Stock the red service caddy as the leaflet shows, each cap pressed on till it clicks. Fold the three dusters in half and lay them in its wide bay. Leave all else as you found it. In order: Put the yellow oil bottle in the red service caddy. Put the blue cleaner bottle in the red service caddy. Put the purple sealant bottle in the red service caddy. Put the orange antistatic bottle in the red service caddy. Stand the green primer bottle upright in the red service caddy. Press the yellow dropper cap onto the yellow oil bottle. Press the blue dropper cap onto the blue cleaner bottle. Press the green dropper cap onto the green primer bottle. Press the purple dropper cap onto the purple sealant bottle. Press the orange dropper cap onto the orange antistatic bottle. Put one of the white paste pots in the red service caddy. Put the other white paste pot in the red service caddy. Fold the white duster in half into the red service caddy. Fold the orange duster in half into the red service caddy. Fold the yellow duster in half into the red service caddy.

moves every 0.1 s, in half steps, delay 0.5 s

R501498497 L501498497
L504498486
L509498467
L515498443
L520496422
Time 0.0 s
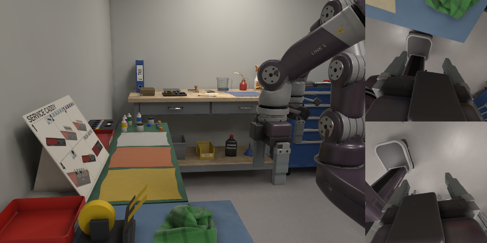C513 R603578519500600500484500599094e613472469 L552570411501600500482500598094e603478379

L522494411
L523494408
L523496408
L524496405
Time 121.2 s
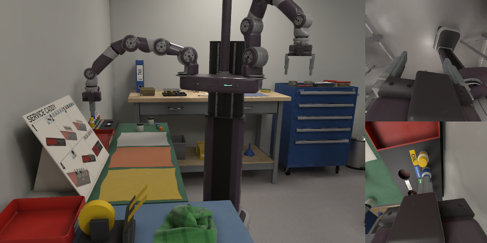C513 R376586653500600500401500489000e429487663 L633523591500600500406500535094e599427638

R504472501
R503482501
hold
hold
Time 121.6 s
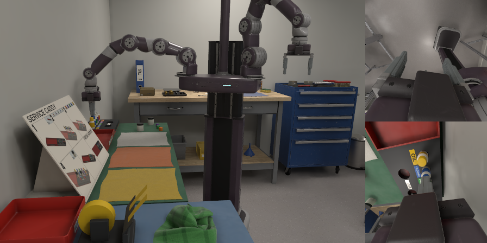C513 R375584653501600500401501489000e430485663 L632523591500600500406500535094e598427638

hold
hold
hold
R518490502
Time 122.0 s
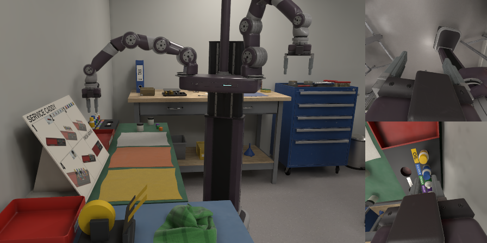C513 R376581653501600500401501489029e431482663 L632523591500600500406500535094e599427638

R534484505
R550478507499500503500
R564476511
R572480512
R575488513
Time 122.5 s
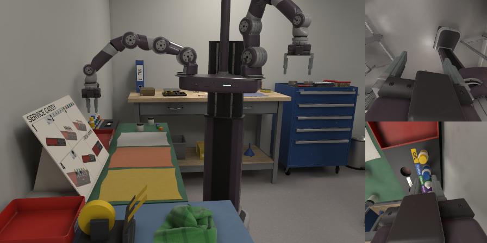C513 R376581653501600500401501489029e431481663 L632523591500600500406500535094e599427638

R572496512
R572498512
R574500511
R575500513
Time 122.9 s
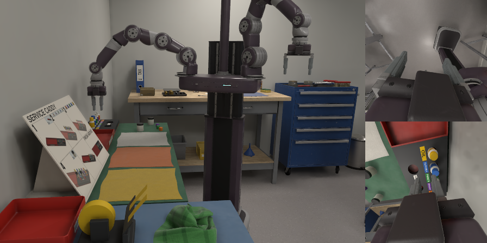C513 R386577655499600500401499489029e436469664 L632523591500600500406500535094e599427638

R575502513
R572504512
R572506512
R572508512
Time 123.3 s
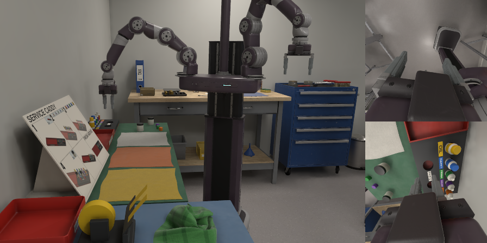C513 R401576657499600500401499489029e442461665 L632523591500600500406500535094e599427638

R572508512
R572508512
R572508512
R572508512
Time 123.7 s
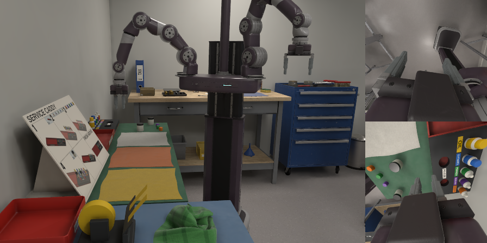C513 R416577660499600500401499489029e446456665 L632523591500600500406500535094e599427638

R571508512e501498497 Le500502500
R571508512
R570508511
R570508511
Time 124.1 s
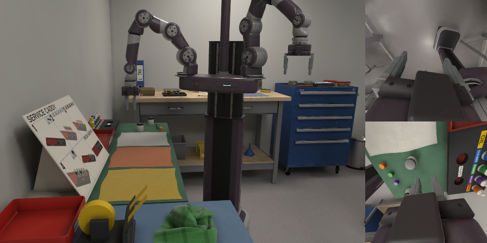C513 R431579662499600500401499489029e449454666 L632523591500600500406500535094e599427638

R572508512
R571510512
R561518510
R548530508
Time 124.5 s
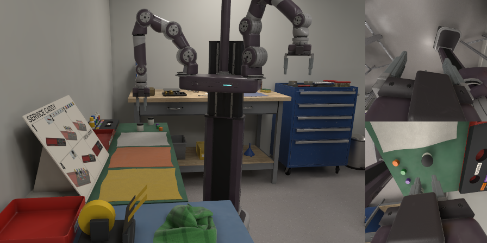C513 R446581665500600500401500489029e450454665 L632523591500600500406500535094e598427638

R529546504
R513556502
R504548501
R500530500
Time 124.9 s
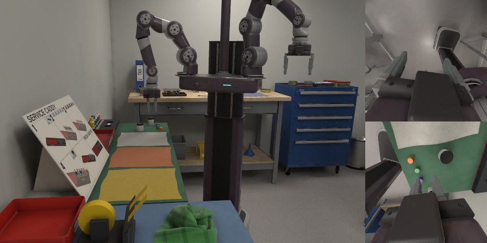C513 R460583667500600500401500489029e449458665 L633523591500600500406500535094e598427638

R500514500
hold
hold
hold
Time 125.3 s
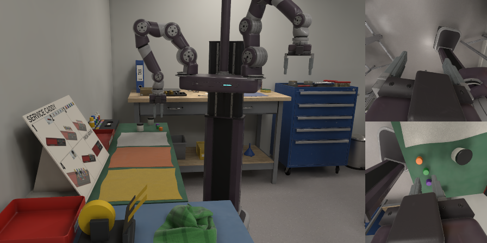C513 R466594668500600500401500489029e443471663 L632523591500600500406500535094e599427638

hold
hold
R500500500
hold
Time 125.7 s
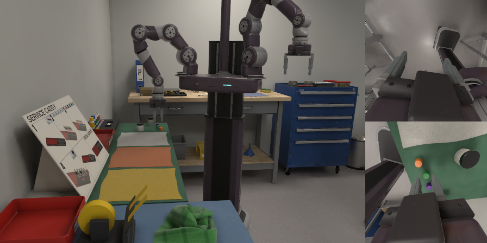C513 R466596668500600500401500489029e442473663 L633523591500600500406500535094e598427638

R500500500
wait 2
R500500500
R500502500
R501506502
R501508502
R501510502
R501510502
R501510502
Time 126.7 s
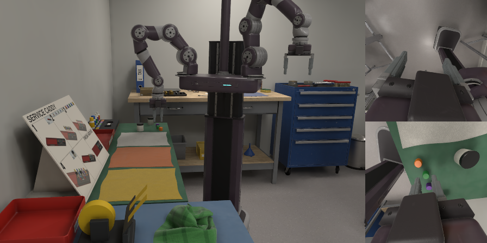C513 R465597667500600500401500489029e442474663 L633523591500600500406500535094e598427638

R502510499
R502510499
R500510500
R500510500
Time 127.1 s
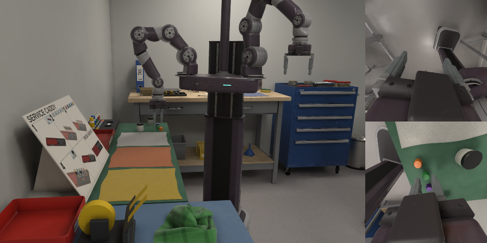C513 R465599668500600500401500489029e441476664 L632523591500600500406500535094e598427638

R500510500
R500510500
R501510502
R503510501
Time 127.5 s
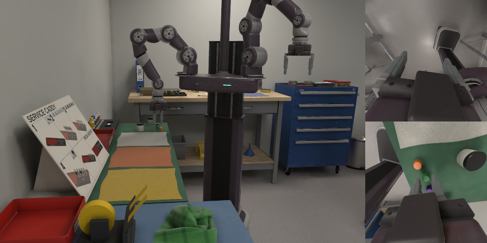C513 R465601668500600500401500489029e441479663 L632523591500600500406500535094e598427638

R502510499
R500510500
R500510500
R500510500
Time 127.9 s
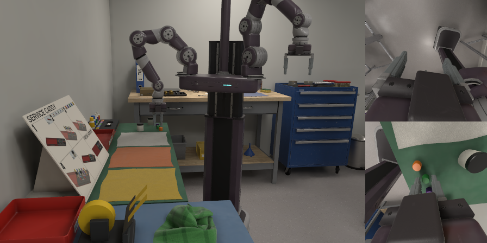C513 R465604668500600500401500489029e440482663 L632523591500600500406500535094e598427638

hold
R500502500
hold
hold
